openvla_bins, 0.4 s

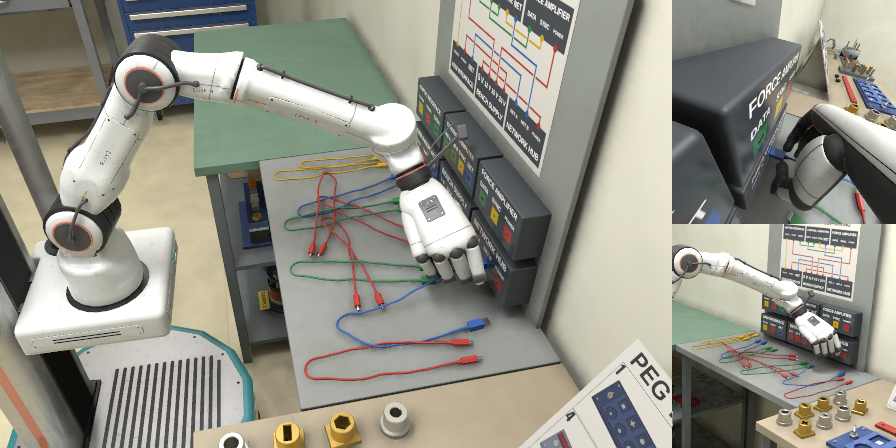R 248 84 1054, 41 66 62, 19 61 -77, 9, tips 24 46 155, 24 90 157, 9 62 105, -14 58 91, -30 55 84. Base. Camera 775, -3 -78 -62

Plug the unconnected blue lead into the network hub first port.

126 128 127 128 128 128 11 128 129 128 129 123 127 128 128 128 128 127 130 128 128 128 128 128 128
